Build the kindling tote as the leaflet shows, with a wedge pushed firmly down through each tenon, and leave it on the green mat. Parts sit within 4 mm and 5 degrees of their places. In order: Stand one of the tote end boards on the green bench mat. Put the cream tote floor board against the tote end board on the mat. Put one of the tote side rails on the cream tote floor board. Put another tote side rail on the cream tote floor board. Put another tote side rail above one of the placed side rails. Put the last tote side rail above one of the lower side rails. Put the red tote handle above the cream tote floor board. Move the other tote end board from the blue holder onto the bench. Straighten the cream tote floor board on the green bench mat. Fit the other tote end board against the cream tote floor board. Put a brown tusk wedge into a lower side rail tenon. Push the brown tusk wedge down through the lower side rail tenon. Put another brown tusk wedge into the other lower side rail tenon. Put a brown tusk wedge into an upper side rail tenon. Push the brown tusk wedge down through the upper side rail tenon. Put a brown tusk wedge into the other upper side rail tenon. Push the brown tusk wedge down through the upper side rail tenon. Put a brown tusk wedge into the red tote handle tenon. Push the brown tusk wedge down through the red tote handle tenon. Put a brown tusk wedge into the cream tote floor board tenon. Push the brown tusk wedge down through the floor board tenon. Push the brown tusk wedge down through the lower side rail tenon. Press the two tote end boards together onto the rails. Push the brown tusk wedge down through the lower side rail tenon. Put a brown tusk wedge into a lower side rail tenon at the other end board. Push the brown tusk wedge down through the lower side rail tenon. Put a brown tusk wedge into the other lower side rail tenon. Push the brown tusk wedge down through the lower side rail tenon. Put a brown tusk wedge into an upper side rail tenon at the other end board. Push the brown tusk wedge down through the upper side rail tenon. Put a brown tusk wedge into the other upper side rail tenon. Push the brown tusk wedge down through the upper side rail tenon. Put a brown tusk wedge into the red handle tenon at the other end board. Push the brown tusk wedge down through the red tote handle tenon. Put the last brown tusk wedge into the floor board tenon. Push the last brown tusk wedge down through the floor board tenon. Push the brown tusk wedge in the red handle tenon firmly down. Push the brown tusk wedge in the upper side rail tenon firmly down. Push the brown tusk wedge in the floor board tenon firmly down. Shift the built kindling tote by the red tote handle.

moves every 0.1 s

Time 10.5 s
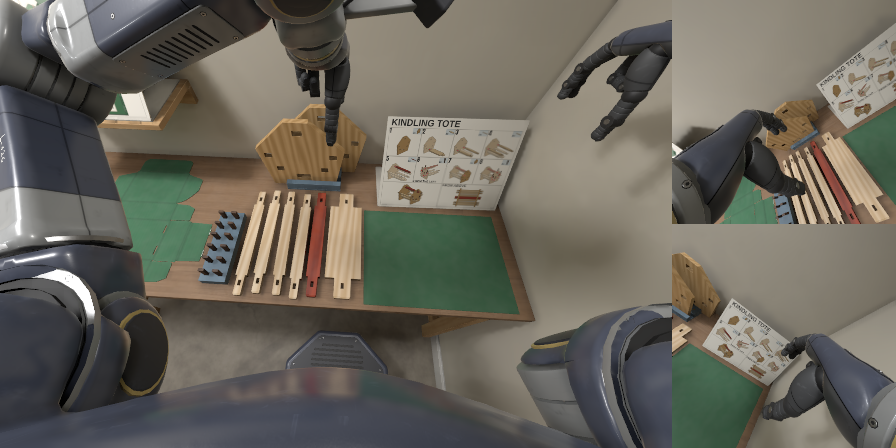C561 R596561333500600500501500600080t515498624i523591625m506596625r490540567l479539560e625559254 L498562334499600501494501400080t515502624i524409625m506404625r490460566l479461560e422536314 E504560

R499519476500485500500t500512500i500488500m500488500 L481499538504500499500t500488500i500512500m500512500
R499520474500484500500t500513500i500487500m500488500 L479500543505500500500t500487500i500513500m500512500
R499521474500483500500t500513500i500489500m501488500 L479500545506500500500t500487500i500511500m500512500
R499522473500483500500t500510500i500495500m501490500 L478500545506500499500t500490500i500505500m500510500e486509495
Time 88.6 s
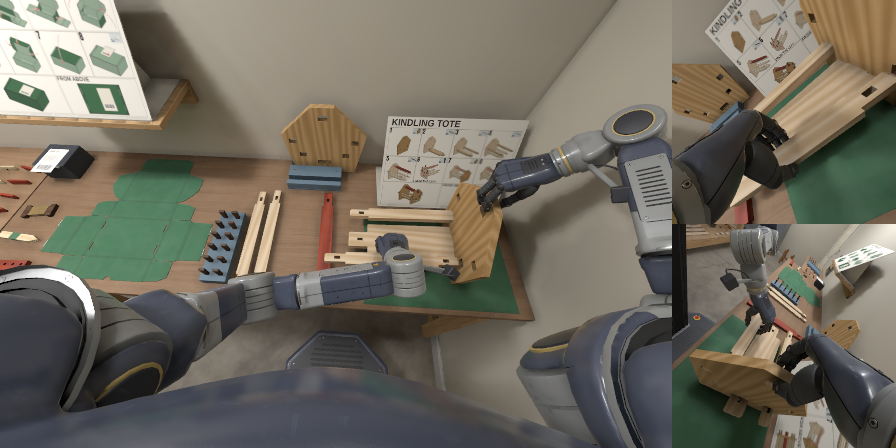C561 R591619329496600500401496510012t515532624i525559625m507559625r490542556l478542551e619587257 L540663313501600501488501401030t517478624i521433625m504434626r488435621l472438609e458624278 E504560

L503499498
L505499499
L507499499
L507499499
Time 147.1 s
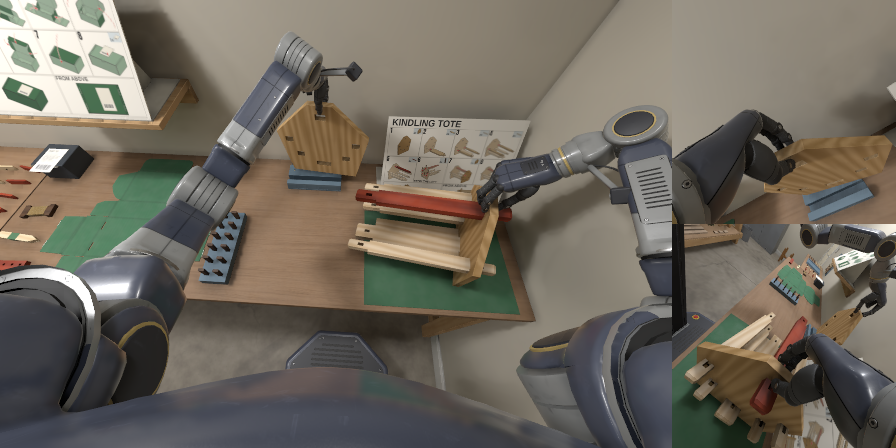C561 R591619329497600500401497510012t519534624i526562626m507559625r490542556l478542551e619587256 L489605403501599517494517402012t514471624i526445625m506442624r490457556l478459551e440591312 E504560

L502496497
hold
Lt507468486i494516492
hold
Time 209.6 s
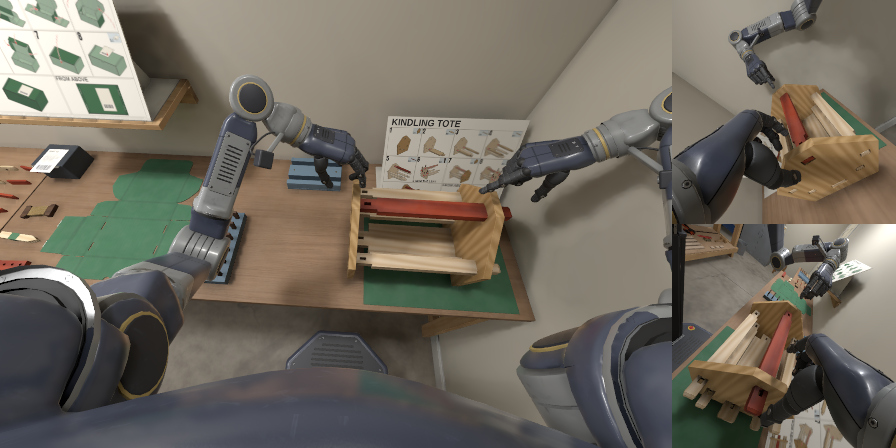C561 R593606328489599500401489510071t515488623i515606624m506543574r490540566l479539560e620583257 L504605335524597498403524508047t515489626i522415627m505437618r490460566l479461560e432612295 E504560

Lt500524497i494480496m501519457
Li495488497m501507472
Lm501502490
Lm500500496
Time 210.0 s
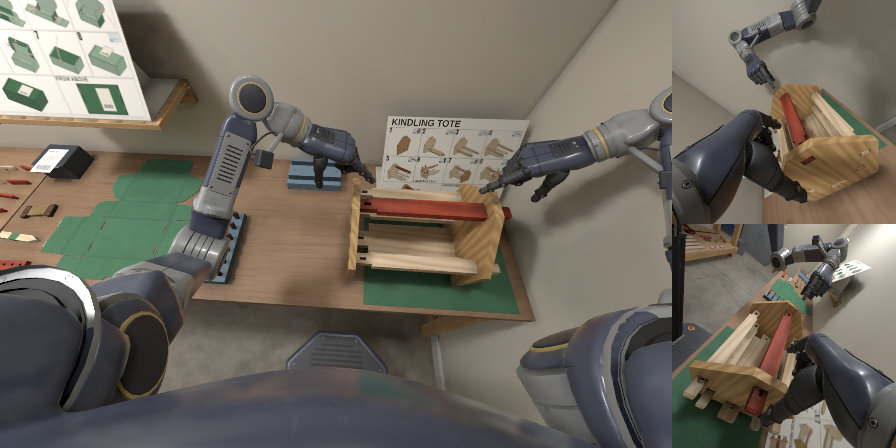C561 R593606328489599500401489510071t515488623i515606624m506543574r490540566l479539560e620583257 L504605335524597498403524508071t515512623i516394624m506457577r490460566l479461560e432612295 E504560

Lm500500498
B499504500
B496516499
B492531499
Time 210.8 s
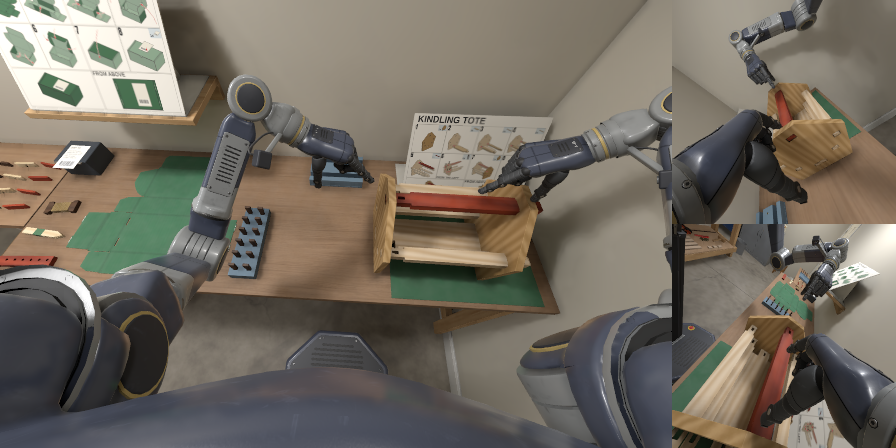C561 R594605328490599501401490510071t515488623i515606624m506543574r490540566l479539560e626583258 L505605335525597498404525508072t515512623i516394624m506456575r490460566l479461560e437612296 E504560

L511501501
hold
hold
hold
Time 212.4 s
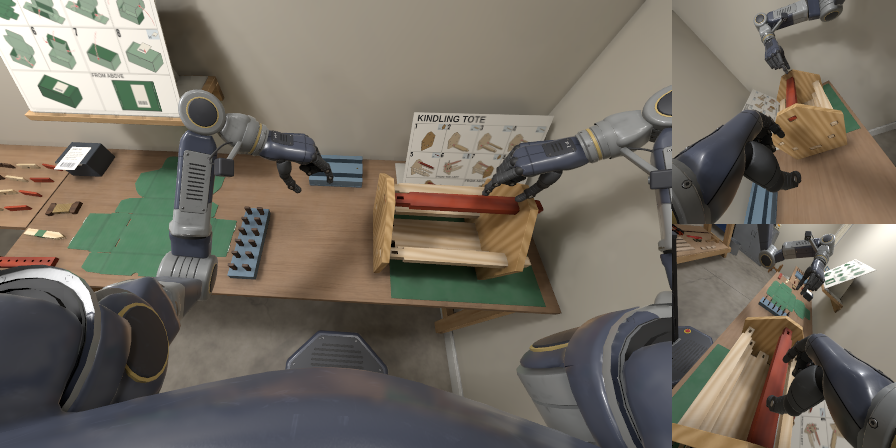C561 R589606327488599499402488514039t515509625i515583626m506543574r490540566l479539560e620584256 L486607335528596495405527486039t515490625i515415625m506456575r490460566l479461560e427617285 E504560

R458496495496511504500t500511500i500489500e496512495 L449504499493484499500t500488500i500512500
R451496494495513504500t500509500i500488500e496512494 L449504499493484499500t500491500i500512500
R448496493495514504500t500509500i500488500e494513496 L449505499493484498500t500492500i500512500e485503482
R447496494495514505500t500509500i500494500e494513498 L449505499493484498500t500491500i500508500e480500482
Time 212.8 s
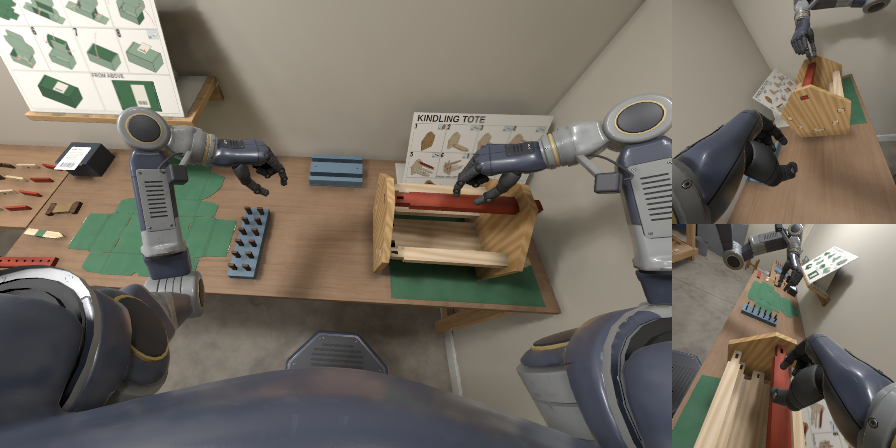C561 R566604325481598495408484535016t515524625i515567626m506543574r490540566l479539560e618590254 L461609335533594493414527457016t515475625i515432626m506457574r490460566l479461560e422621276 E504560

R447498494495514505500t500503500i500495500e493512501 L449504499493484498500t500497500i500506500e477498482
R447500493495514505500t500504500e493512503 L450505499493484498500t500496500i500504500e480497483
R447500493496514505500t500502499i500496499e493510505 L450507499493483499500t500496499i500507499m500500499r500500499l500500499e482496483
R448500494496514505500t500510498i501491498m500501498r500500498l500500499 L450510499493483499500t500498500i500501500m500499500l500500499e485497484
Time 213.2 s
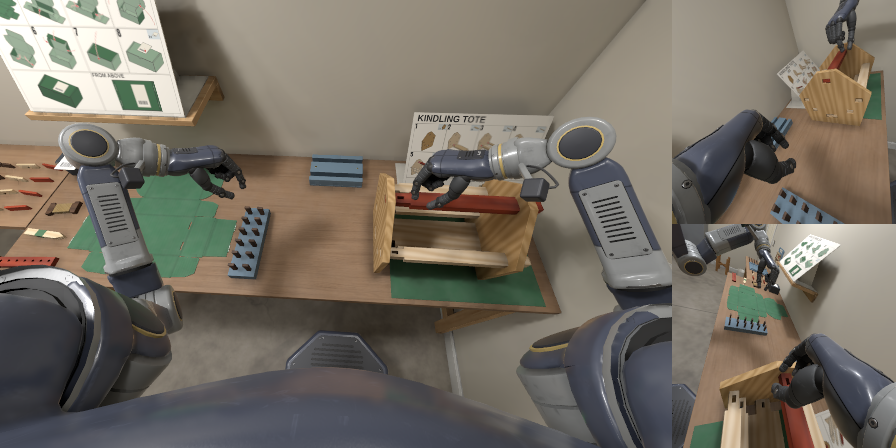C561 R545604323474596492417482553010t515528624i516563625m506543574r490540566l479539560e615594255 L442611335537592492427524436008t515470624i515437626m506457574r490460566l479461560e413620267 E504560

R449501494495514505500t500502499i500498499m500501500r499500500l501500500 L451513499493484499500m500500501l500501500
R449501493495514505500t500505499i500495499m500500499r500500499l500500499 L451516499493484498500m500500501l500500501
R448501493495514505500t500497501i499505501m500500501r500500501l500500501 L450517499493484498500r500500501
R448502493495514504500m500500501 L450517499494484499500
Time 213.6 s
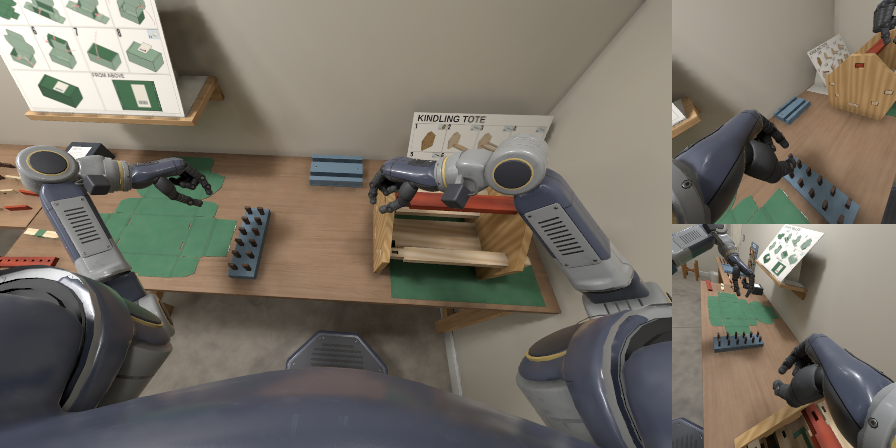C561 R519605320465593491434482573005t515532624i516560625m506544573r490540566l478539559e611597263 L417619335543590492449517416008t515470625i515437626m506456575r490460566l478461560e410619262 E504560

R450506493495513504500 L451517499494484499500
R452512494496513505500e477512524 L451517498493483499500
R455520494496513505500 L451517498493483499500
R458527494496512504500 L451516499493484499500e486491496
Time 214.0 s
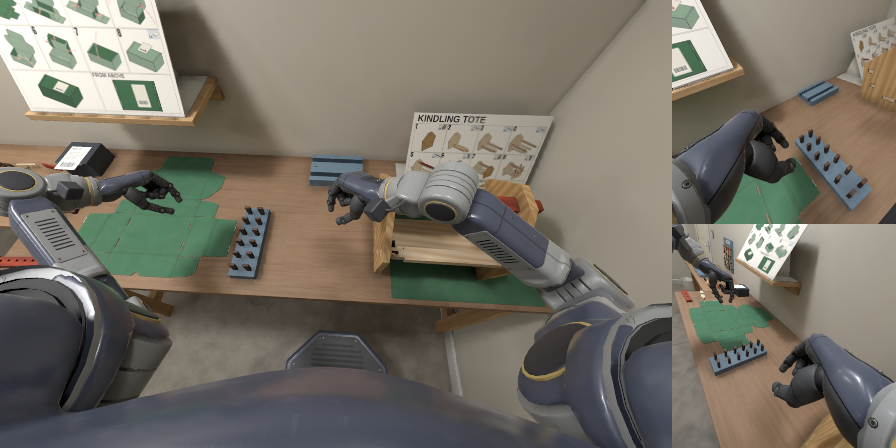C561 R497612318457590492450484585008t515530624i515563625m506544574r490540566l478539560e601603273 L395627335547588494473508404008t515470625i515437626m506456575r490460566l478461560e406617260 E504560

R460531494496511503500 L453516499494484499500e485490498
R460532494496511503500 L457515498494485499500e487490499
R460532495496512504500 L468511498496489499500
R460532495496512504500 L481506498498493500500
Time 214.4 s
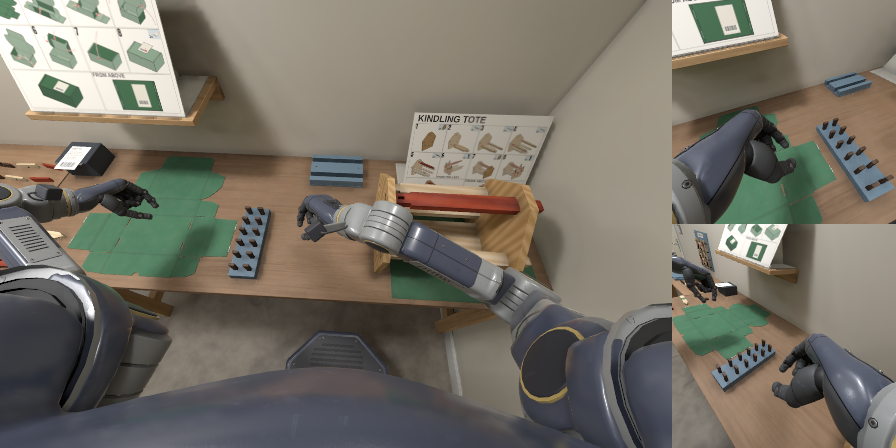C561 R478626316451587494466487593008t515530624i515563625m506544574r490540566l478539560e585616274 L378633335551586497492501400008t515470625i515437626m506456575r490460566l478461560e401613260 E504560

R461533495497512503500 L492502499499497501500
R461533495497512503500e462517492
R461533495496511503500e464511497
R461533495496511504500e465507500
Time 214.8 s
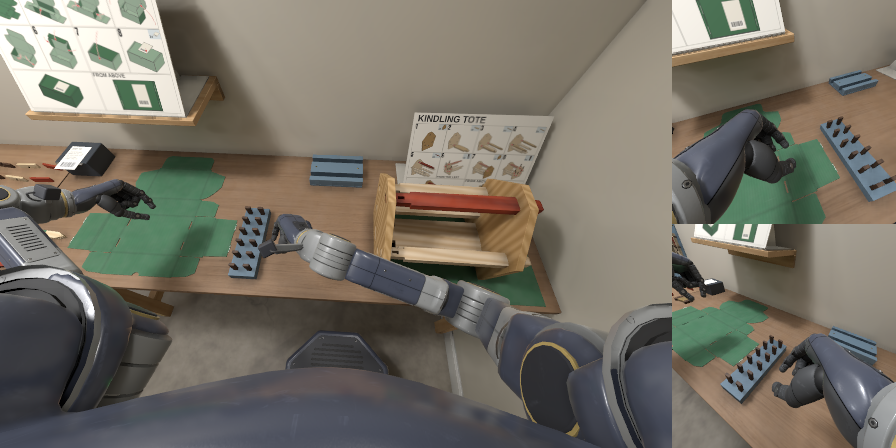C561 R462639314447584497480492598008t515530624i515563625m506544574r490540566l478539560e567623271 L377634335550587497494500400008t515470625i515437626m506456575r490460566l478461560e400612260 E504560

R460532495496512504500e465503505
R460532495497512504500e464499510
R462531496497511503500e463495512
R465528496497510503500e463493512
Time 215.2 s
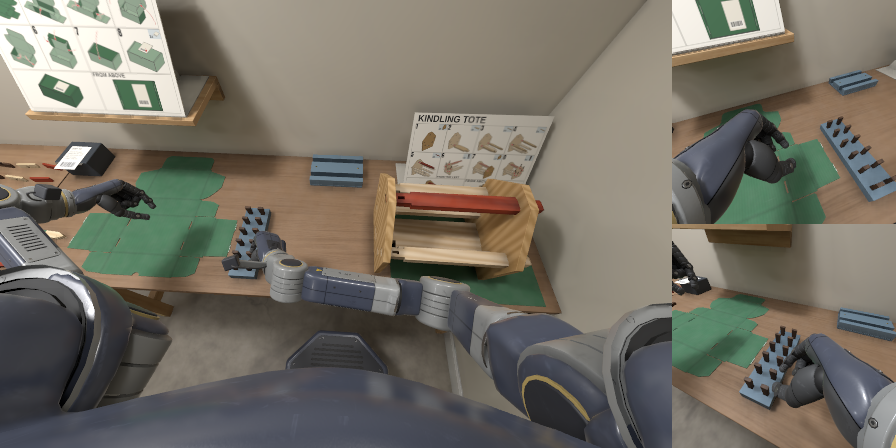C561 R443653312442582501497497600008t515530624i515563625m506544574r490540566l478539560e552623274 L377634335550587497494500400008t515470625i515437626m506456575r490460566l478461560e400613260 E504560

R474520498498508503500
R485512499498506502500
R494505500
hold
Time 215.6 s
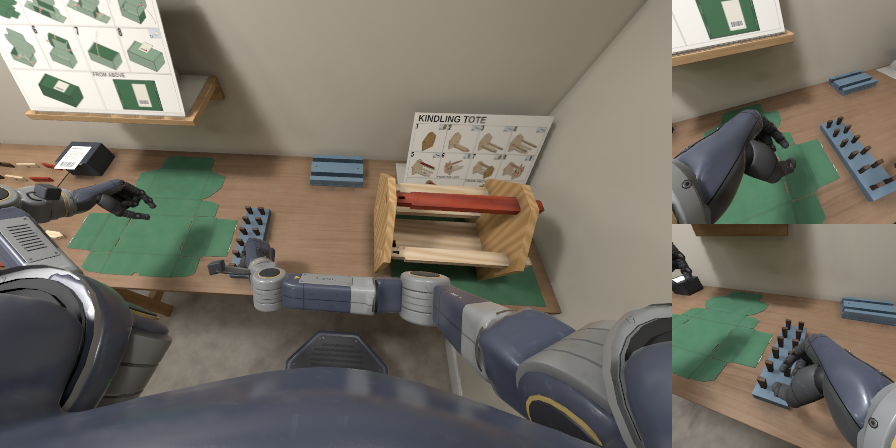C561 R435660311440580503506500600008t515530624i515563625m506544574r490540566l478539560e543621276 L377634335550587497494500400008t515470625i515437626m506456575r490460566l478461560e400613260 E504560

hold
hold
hold
hold
R502500500 L502498498
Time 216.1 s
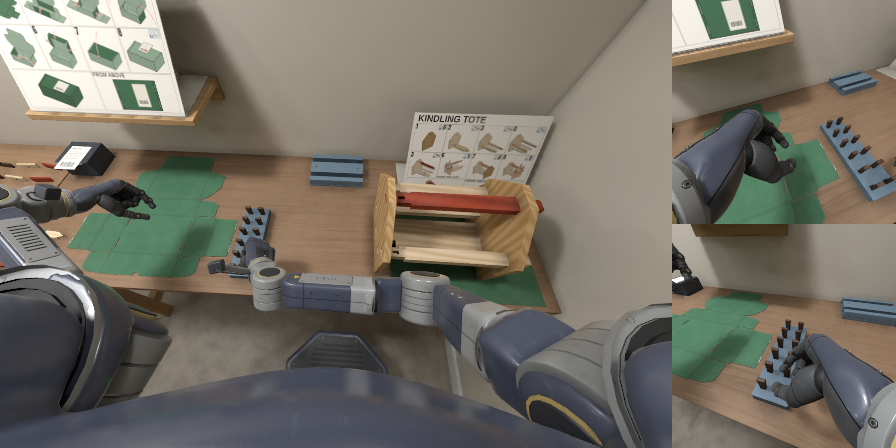C561 R435659311440580504506500600008t515530624i515563625m506544574r490540566l478539560e543621276 L377633335550587497494500400008t515470625i515437626m506456575r490460566l478461560e400613260 E504560

hold
R502500499
hold
hold
R501502499
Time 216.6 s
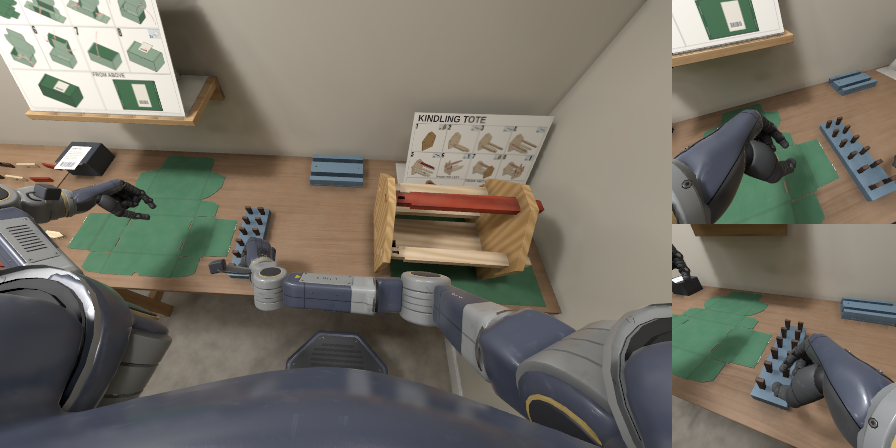C561 R435660311440580504506500600008t515530624i515563625m506544574r490540566l478539560e543621276 L377633335550587497494500400008t515470625i515437626m506456575r490460566l478461560e400613260 E504560

R501506499
R500511498
R500515498
R500517498
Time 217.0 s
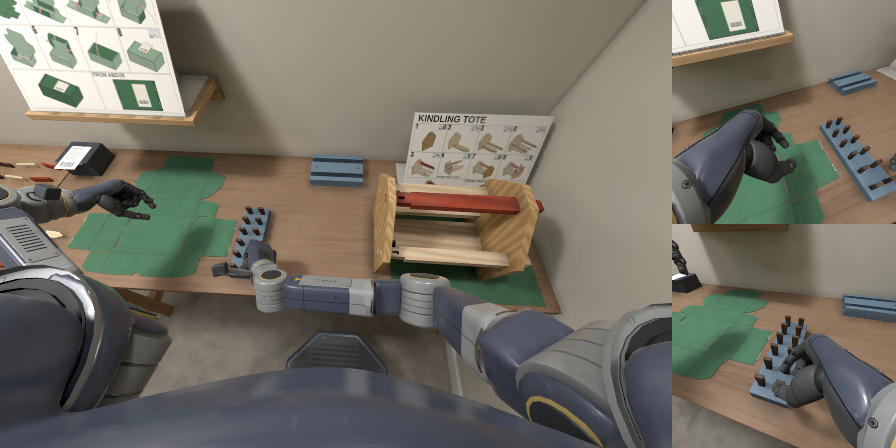C561 R435665311440580504506500600008t515530624i515563625m506544574r490540566l478539560e543622275 L377633335550587497494500400008t515470625i515437626m506456575r490460566l478461560e400613260 E504560

R500516499
R501512499
R501507498
R501503498
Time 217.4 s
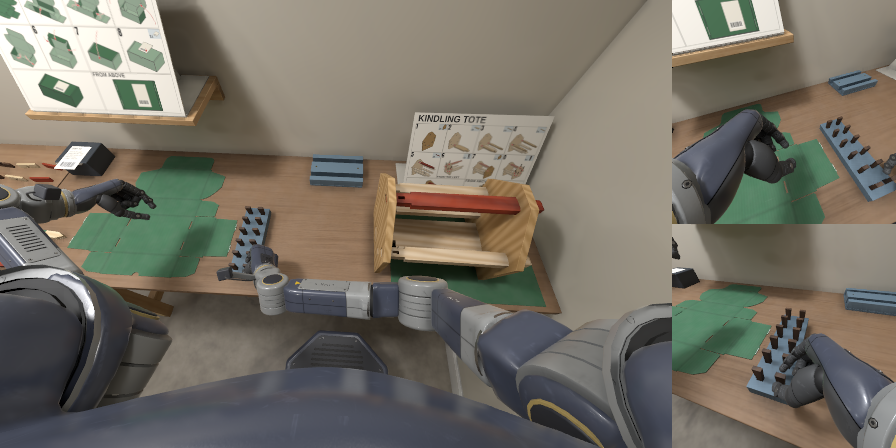C561 R435670311440580503506500600008t515530624i515563625m506544574r490540566l478539560e542622274 L377633335550587497494500400008t515470625i515437626m506456575r490460566l478461560e401613260 E504560

hold
R501499500
hold
hold
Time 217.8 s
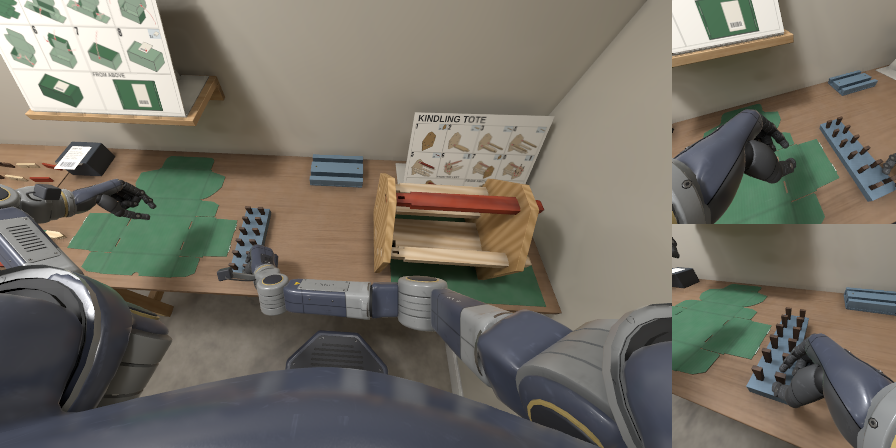C561 R435671311440580504506500600008t515530624i515563625m506544574r490540566l478539560e542622274 L377633335550587497494500400008t515470625i515437626m506456575r490460566l478461560e400613260 E504560

hold
Rt500505500i501496500
hold
Ri500496500
Rt500504500i500496500
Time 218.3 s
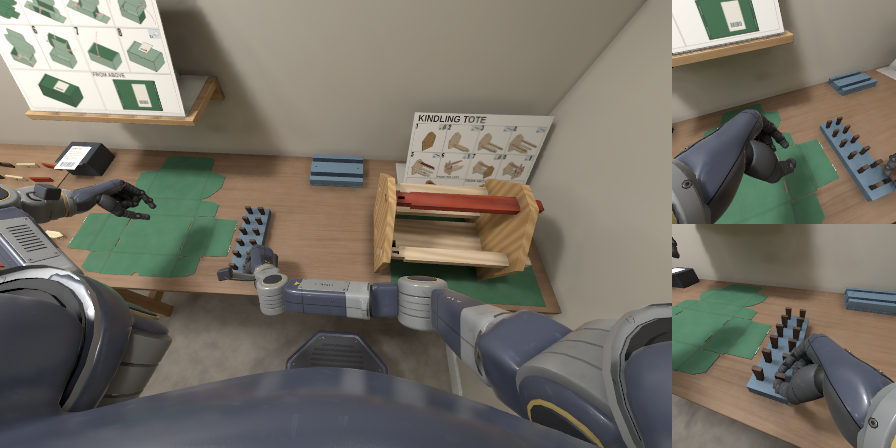C561 R435670311440580504506500600002t515535624i516559625m506544574r490540566l478539560e542622274 L377633335550587497494500400008t515470625i515437626m506456575r490460566l478461560e400613260 E504560

Rt500504500i500496500
Rt499504500i500496500
Rt499501499i500498499
Rt500505498i501494498m500500499r500500499l501500499
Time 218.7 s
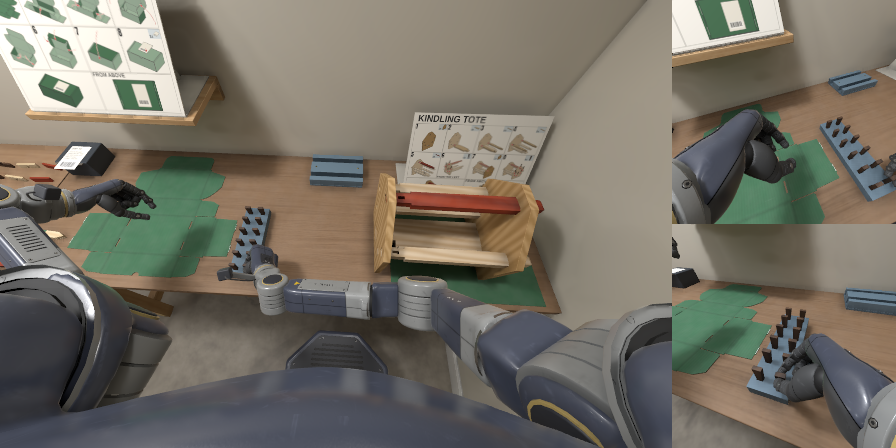C561 R435670311440580504506500600000t515536624i516557625m506544574r490540566l478539560e542622274 L377633335550587497494500400008t515470625i515437626m506456575r490460566l478461560e400613260 E504560

Rt501509496i502491496m500500497r500500497l501500497
Rt502511496i502490496
R501498499m500500497r500500497l501500497
R501496499m500500497r500500497l501500497
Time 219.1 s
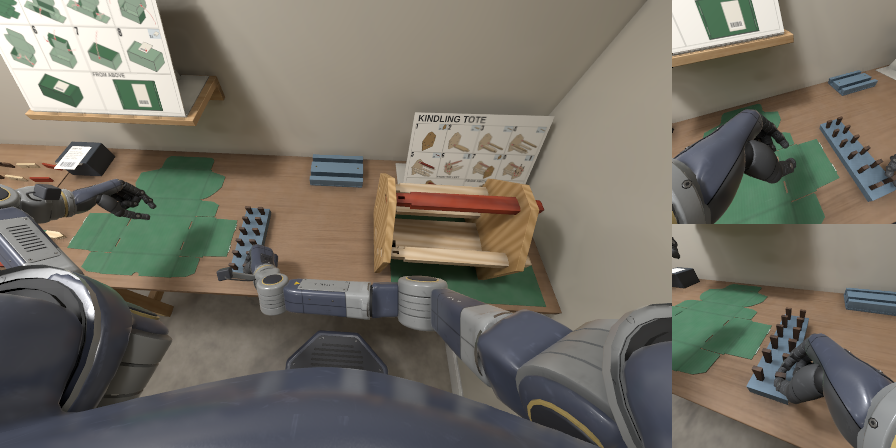C561 R435670311440580504506500600000t515538624i517556625m506544571r490540563l479539556e542622274 L377633335550587497494500400008t515470625i515437626m506456575r490460566l478461560e400613260 E504560

R501492499t501510497m500500497
R501487499m500500497r500500497l500500498e500497505
R501481499m500500497r500500497l500500498
R501476499
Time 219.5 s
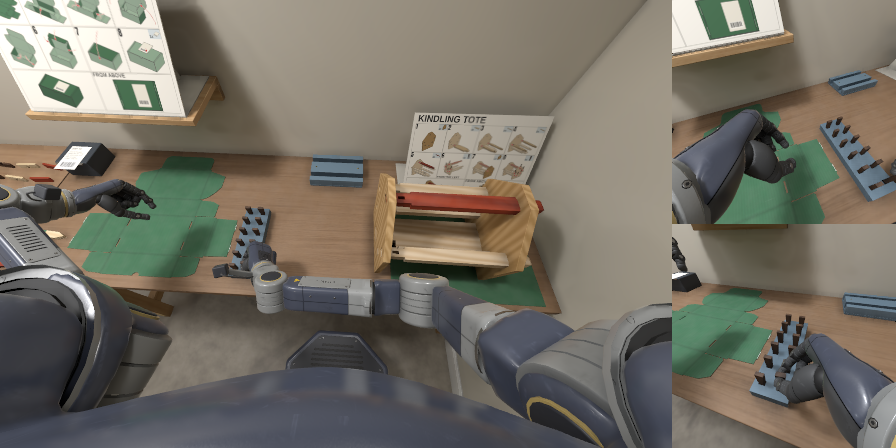C561 R435664311440580504506500600000t515538624i517556625m506544567r490540559l479539554e542622275 L377633335550587497494500400008t515470625i515437626m506456575r490460566l478461560e400613260 E504560

R501476499m500500497r500501498l500501498
R501481499
R501489499t502510497m500500497r499501498
R501495499
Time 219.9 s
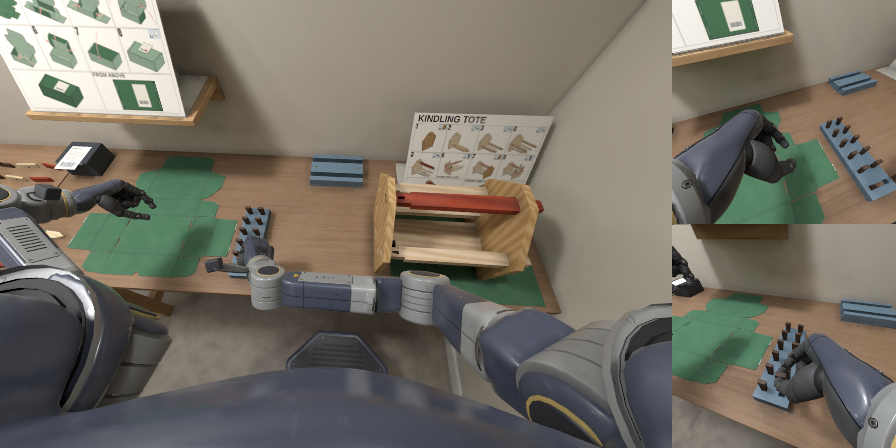C561 R435657311440580504506500600000t515538624i517556625m506544564r490541557l479540552e543621276 L377633335550587497494500400008t515470625i515437626m506456575r490460566l478461560e400613260 E504560

Rm500501498r500501499l500501499
hold
hold
R507496498500499500500r499502499l500501500
R516491498499498500500
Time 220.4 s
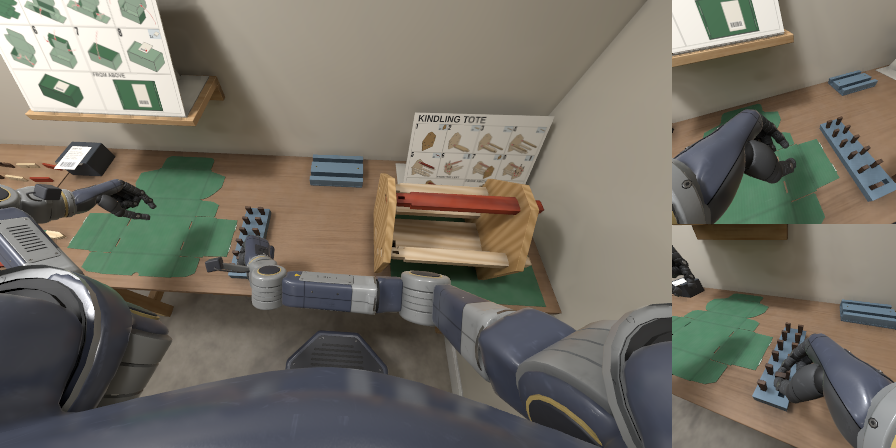C561 R435657311440580503506500600000t516538624i517556625m506545563r490542556l478541551e544622276 L377633335550587497494500400008t515470625i515437626m506456575r490460566l478461560e401613260 E504560

R528484498498496500500e526506493
R539479498497494500500e534508487
R545475498497493499500e535509479
R546474497497493499500e531508476
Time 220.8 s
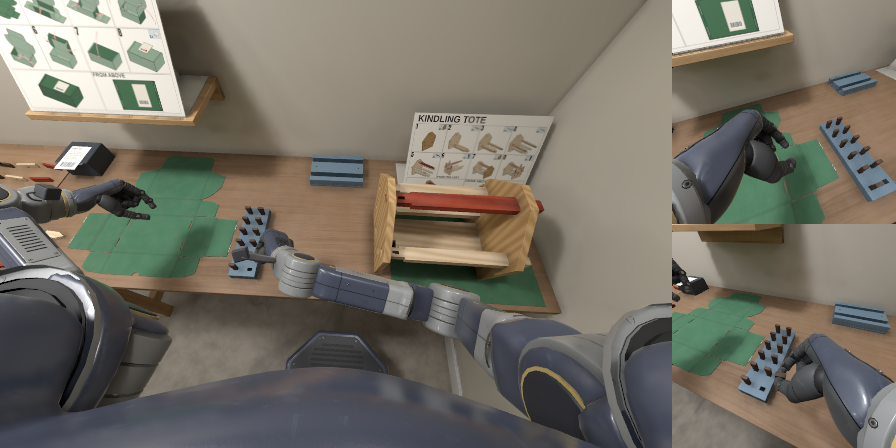C561 R449649310440580497499503600000t516538624i517556625m506545563r490543556l478542551e558625269 L378633335550587497494500400008t515470625i515437626m506456575r490460566l478461560e401613260 E504560

R546474496496493499500e527506476
R546474496495492499500e523505477
R546475496495492499500e520502481
R547475496496493498500e519500486
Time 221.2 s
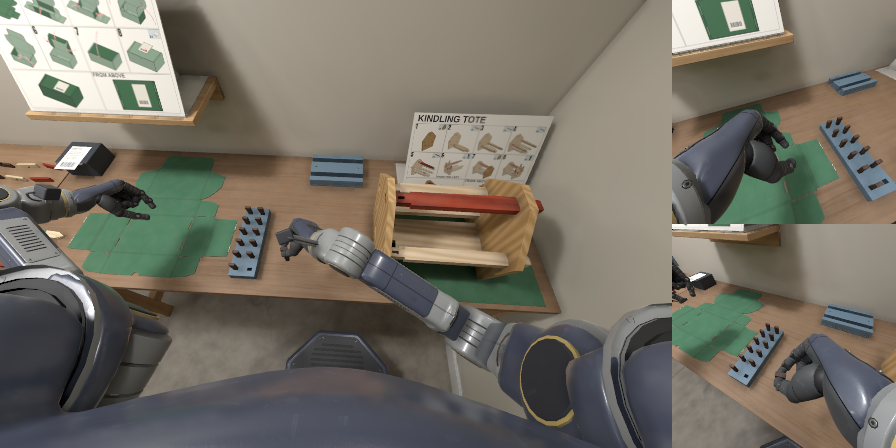C561 R469637309442580485488509599000t516538624i517556625m507545563r490543556l478542551e568628258 L377633335550587497494500400008t515470625i515437626m506456575r490460566l478461560e400613260 E504560

R548476495496493498500e519497493
R548477495495493498500
R549478495494493498500
R549478495494494498500
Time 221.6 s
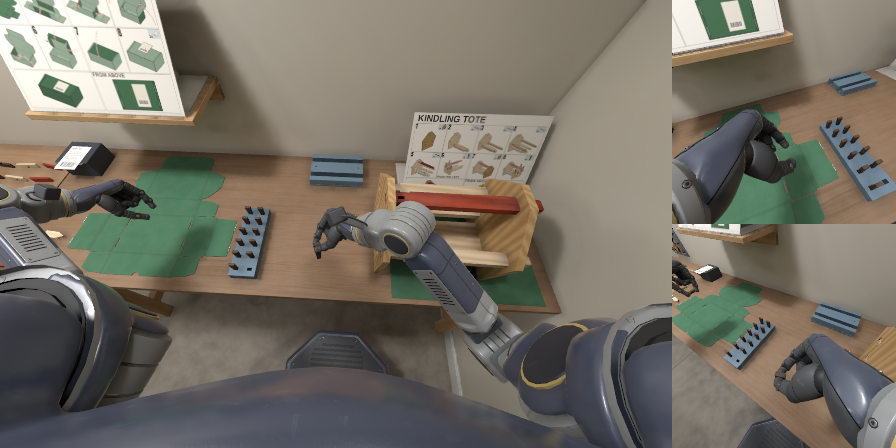C561 R489626307445580475479516596000t516538624i517556625m507545563r490543556l478542551e576626255 L377633335550587497494500400008t515470625i515437626m506456575r490460566l478461560e400613260 E504560

R550480496495495498500
R550482496496495498500e525489499
R551484496497496499500e524490495
R553487497498498499500e519493489
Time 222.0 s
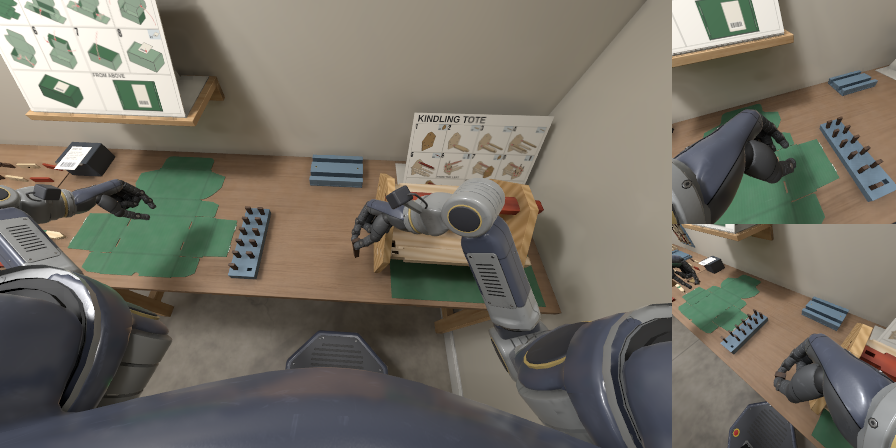C561 R514617305449579466472523593000t516538624i517556625m507545563r490543556l478542551e585623253 L377633335550587497494500400008t515470625i515437626m506456575r490460566l478461560e400613260 E504560

R554490497499501499500e514495484
R554492496500502499500e511496480
R554494496502504499500e514494476
R554495495503505498500e516492473
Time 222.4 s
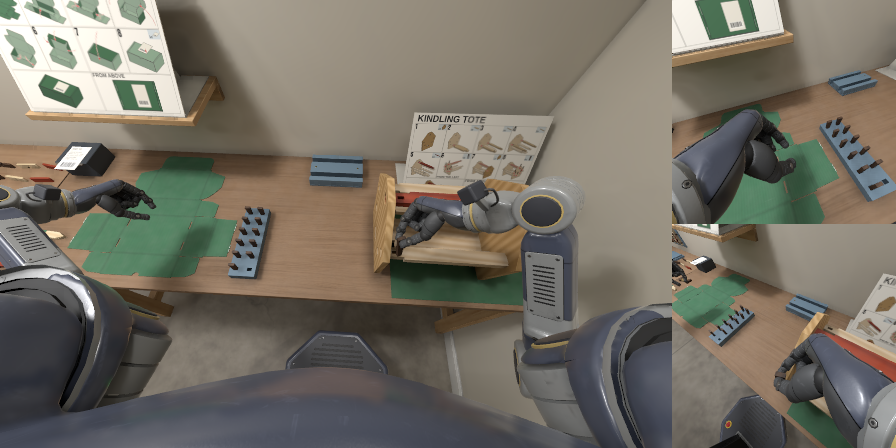C561 R534614304449580468475522594000t516538624i517556625m507545563r490543556l478542551e591621243 L377633335550587497494500400008t515470625i515437626m506456575r490460566l478461560e400613260 E504560

R554496494504506498500e509494473
R554496494505507498500
R554497493505508497500
R553497493505508497500
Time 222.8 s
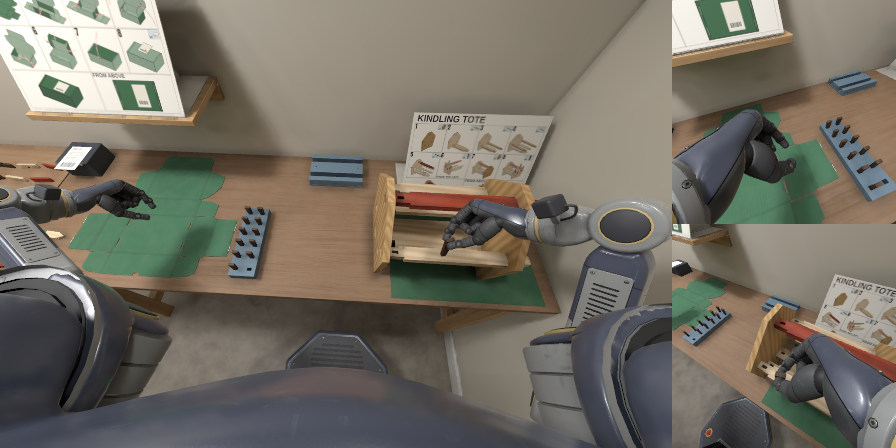C561 R561612302449584481487515598000t516538624i517556625m507545563r490543556l478542551e591620232 L377633335550587497494500400008t515470625i515437626m506456575r490460566l478461560e400613260 E504560

R552498493506508497500
R552499494506508496500
R553499494505509496500
R553500494505509496500
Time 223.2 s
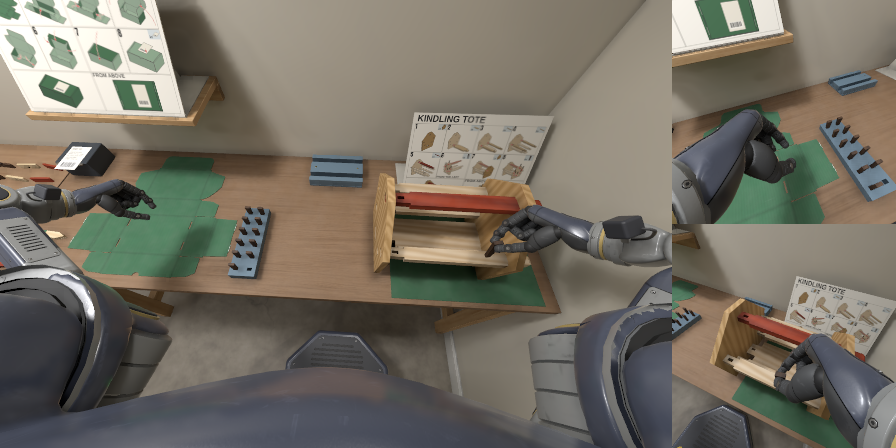C561 R584611300452587495501507600000t516538624i517556625m507545563r490543556l478542551e591619226 L377633335550587497494500400008t515470625i515437626m506456575r490460566l478461560e400613260 E504560

R552502495506509496500e499500497
R552503496506510496500e496504506
R551506500506510496500e496505511
R549510504507509496500e496505512
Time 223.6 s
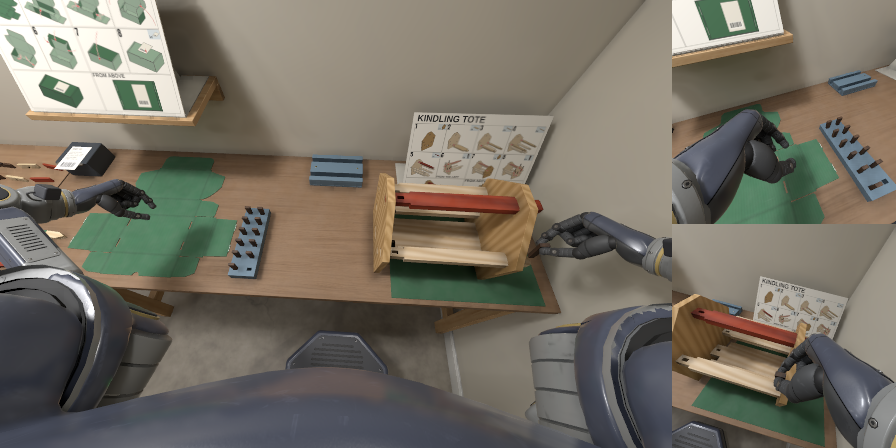C561 R608613300457590510516497599000t516538624i517556625m507545563r490543556l478542551e590620227 L377633335550587497494500400008t515470625i515437626m506456575r490460566l478461560e400613260 E504560

R545516509508509497500e493506515
R540522516509509498500e492507514
R533527523509508499500e490507516
R527530528509507499500t503510497i501491497e490506516
